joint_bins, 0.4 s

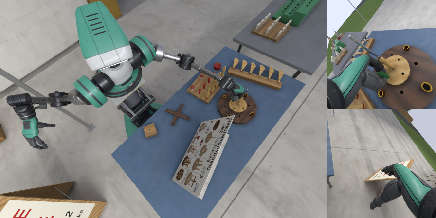R joints -52 30 130 137 -86 110 -155, 111 -508 1075, 0 0 -100, 67 -74 0, 96, tips 15 -12 123, 21 106 124, 4 106 125, -13 107 122, -28 104 102. L joints 65 40 -34 72 18 -92 66, 656 432 845, 0 -1 -100, -52 -86 0, 14, tips 15 -31 124, 24 -60 125, 7 -60 126, -10 -43 56, -22 -42 51. Torso joints 179. Base. Camera 769 -191 1744, -41 25 -88, 71 69 -13

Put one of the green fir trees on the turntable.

128 128 128 128 128 128 128 255 128 128 128 128 128 128 128 128 128 128 128 128 128 128 128 121 131 138 131 138 135 130 1 128 128 128 128 128 128 128 128 128 128 128 128 128 128 128 128 128 128 128
